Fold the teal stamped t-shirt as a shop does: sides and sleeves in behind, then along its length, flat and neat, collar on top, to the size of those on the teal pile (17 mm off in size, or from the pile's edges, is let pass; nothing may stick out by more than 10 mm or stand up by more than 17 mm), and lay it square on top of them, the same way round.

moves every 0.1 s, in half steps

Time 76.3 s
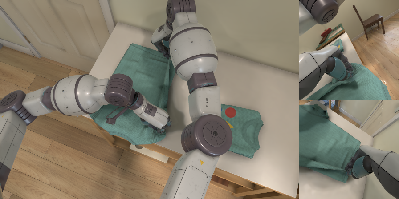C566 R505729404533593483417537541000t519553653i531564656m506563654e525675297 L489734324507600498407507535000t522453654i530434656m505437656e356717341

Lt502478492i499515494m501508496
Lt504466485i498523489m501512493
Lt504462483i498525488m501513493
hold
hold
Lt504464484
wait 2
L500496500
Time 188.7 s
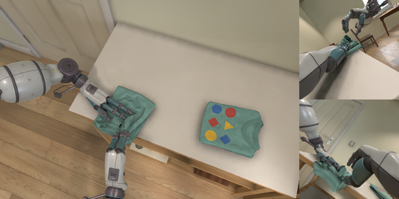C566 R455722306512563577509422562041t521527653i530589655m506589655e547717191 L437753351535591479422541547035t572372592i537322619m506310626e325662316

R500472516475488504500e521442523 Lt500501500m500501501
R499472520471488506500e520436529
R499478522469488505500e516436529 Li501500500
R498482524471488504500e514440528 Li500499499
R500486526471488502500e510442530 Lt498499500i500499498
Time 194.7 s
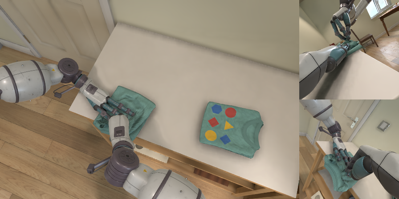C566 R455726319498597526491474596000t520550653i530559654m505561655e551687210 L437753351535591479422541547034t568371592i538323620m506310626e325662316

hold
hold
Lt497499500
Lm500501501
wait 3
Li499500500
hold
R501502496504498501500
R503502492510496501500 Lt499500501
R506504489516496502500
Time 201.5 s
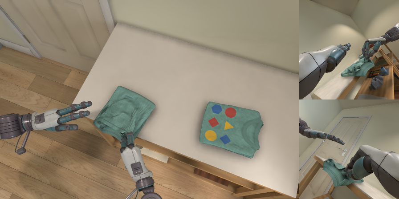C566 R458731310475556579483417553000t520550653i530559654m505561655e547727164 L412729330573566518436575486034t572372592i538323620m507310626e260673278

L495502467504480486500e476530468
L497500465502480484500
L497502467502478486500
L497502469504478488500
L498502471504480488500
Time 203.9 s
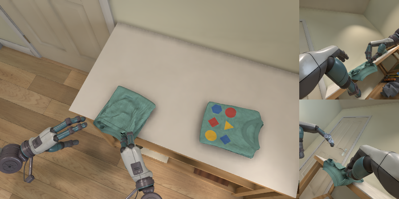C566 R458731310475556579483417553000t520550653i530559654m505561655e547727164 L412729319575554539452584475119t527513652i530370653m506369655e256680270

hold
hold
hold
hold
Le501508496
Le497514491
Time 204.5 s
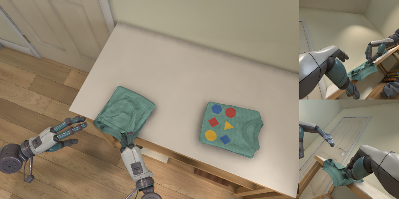C566 R458731310475556579483417553000t520550653i530559654m505561655e547727164 L412729319575554539452584475119t522514652i530370654m506370655e256681270

Le496518489
Le496518489
Le496516489
Le494518487
Le496520487
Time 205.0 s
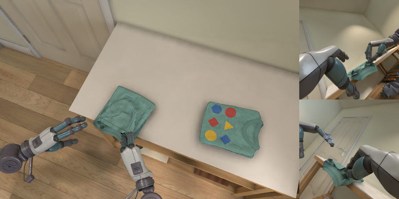C566 R458731310475556579483417553000t520550653i530559654m505561655e547727164 L412729319575554539452584475119t522514652i530370654m506370655e254686267

Le496520487
Le496520487
L500500500e496522485
Le496524485
L498500500e496524483
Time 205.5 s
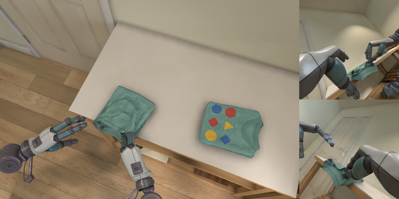C566 R458731310475556579483417553000t520550653i530559654m505561655e547727164 L412729319575554539452584475119t522514652i530370654m506370655e253691263

Le496524483
Le498526484
L500500500e499530482
Le499532480
Le499534478
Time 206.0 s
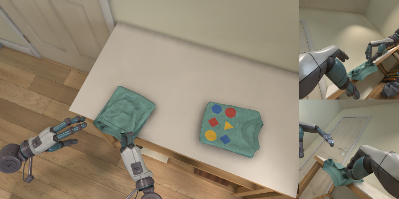C566 R458731310475556579483417553000t520550653i530559654m505561655e547727164 L412729319575554538452584475119t522514652i530370654m506370655e253699258

L500500502e502540476
Le502544472
Le504546470
L498500500502498498500e505546468
Le507552465
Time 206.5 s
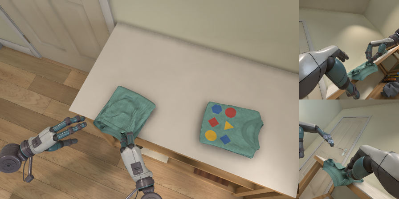C566 R458731310475556579483417553000t520550653i530559654m505561655e547727164 L412729319575553539453585476119t522514652i530370654m506370655e254710251

L500500500500500500500e512558463
Le514556464
Le513548468
L498500500e512536475
Le509524483
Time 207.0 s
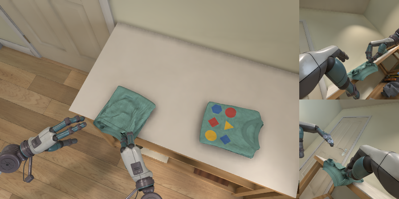C566 R458731310475556579483417553000t520550653i530559654m505561655e547727164 L412729319575553539452584476119t522514652i530370654m506370655e257724242

Le506516489
Le505512493
Le505510495
Le503506496
Le502504498
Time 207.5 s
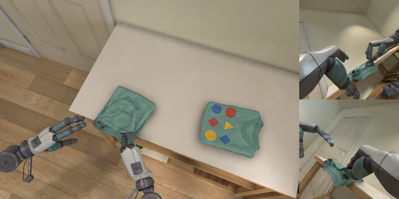C566 R458731310475556579484417553000t520550653i530559654m505561655e547727164 L412729319575553539453585476119t522514652i530370654m506370655e258727240

hold
hold
hold
L502502500500498500500
L508512501500494498500e506506503
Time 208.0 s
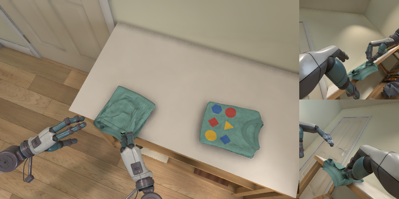C566 R458731310475556579483417553000t520550653i530559654m505561655e547727164 L412729319575553539453585475119t522514652i530370654m506370655e258726240

L518522501503488496500
L525532498503482494500e518522505
L523532493505480493500e519520505
L520530491505482493500e518518505
L513518492503488496500e511510508
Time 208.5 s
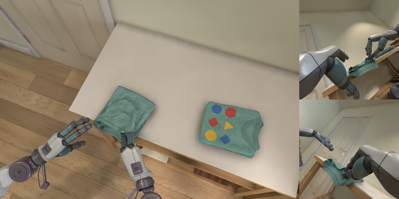C566 R458731310475556579483417553000t520550653i530559654m505561655e547727164 L417736318571548552461588472119t522514652i530370654m506370655e262731241

L507510495500494498500e505504505
hold
hold
Lt500497501
R500498500t505527488i499486493m502493495 Lt500491502i500504501m500504500
R500496502t503502497i500507500m501511499 Lt500488501i500507501m500507500
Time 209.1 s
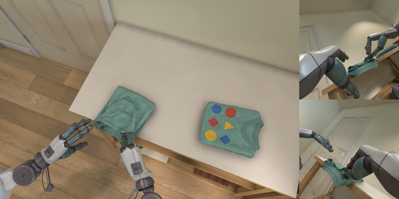C566 R458731310475556579484417553000t520550653i530559654m505562655e547727164 L418738318570547554463588471119t522511653i530371654m506370655e263732242

R500496502t502479500i500529502m501527500 Lt500487501i500510501m500510500
R498496502t501473502i499534501m500532502 Lt499489500i500510500m500511500
R498496500t501468502i499525500m500525500 Lt499496500i500510500m500511500
R498496500t500483500i499514499 Lt500496500i500504500m500510500
R500496502t500493499m500503499 Li500504500m500505500
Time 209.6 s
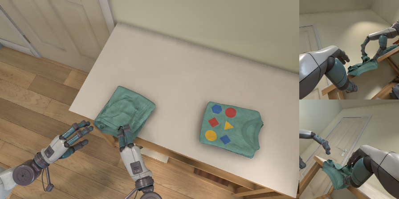C566 R458730311475556579483417553052t522521654i530592655m506596654e548727164 L418737318570547554463588471090t521497654i530386655m506387655e263732242

R500494502 Li500501500m500500499
R501496496500502500500 Lt500487500i500509500m500502499
R500496488502504500500 Lt500499500i500501500m500501500
R501496482504508501500 Lt500497500i500503500m500503500
R500498476504512501500e491516480 Lt500506500i500498500m500500501
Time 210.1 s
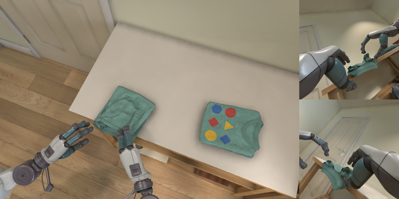C566 R458728309478555581485416553055t522520653i530596655m506596655e547728163 L418737318570547554463588471080t522491654i530390655m506390654e263732242

R498500473504516501500e487520480
R496502473504518501500e481528479
R494504473504518501500e477534480
R492508473506520501500e472538482
R492510473506520501500e468540483
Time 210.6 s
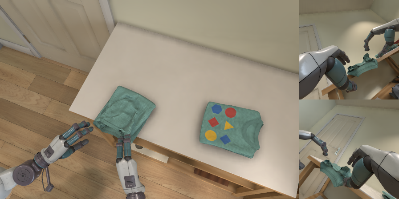C566 R457729301491551585495414551055t522520653i530596655m506596655e542735157 L418737318570547554463588471084t522494654i530390655m506389655e263732242

R492512474504518499500
R492512483502514498500
R496508489502510500500
R499506496
hold
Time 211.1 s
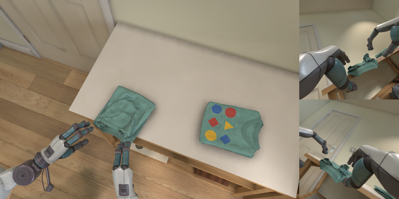C566 R456731297500549587501413549055t522520653i530596655m506596655e536742154 L418737318570547554463588471084t522494654i530390655m506389655e263732242

R500500500
hold
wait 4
L500500500502502500500
L502498498
L503496496502502500500
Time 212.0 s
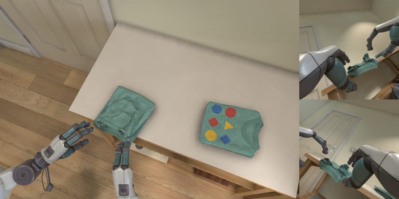C566 R456731297500549587500413549055t522520653i530596655m506596655e536742154 L418737318571547553463588472084t522494654i530390655m506389655e263732242

L503496494504502501500e499496504
L505496493506504501500e499496504
L505494491506506501500e500500502
L506494489506506501500e500500500
L508494487506506501500
